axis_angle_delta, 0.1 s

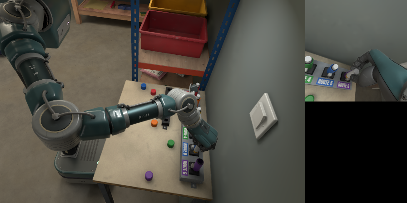R 647 -338 184, 0 0 -100, 93 -36 0, 8, tips 15 34 124, 25 57 126, 6 59 125, -10 43 56, -22 42 51. Base. Camera 442 -678 786, 4 66 -75, 100 2 7

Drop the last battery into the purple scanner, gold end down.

position: 1.4 -3.0 0.0; rotation: -0.48 -0.85 -0.22 0.3; gripper: 0.0; thumb: 0.3 1.5 -0.5; index: -0.2 -0.9 -0.3; middle: 0.1 -0.6 -0.3; ring: 0.0 0.1 0.0; little: 0.0 0.0 0.0
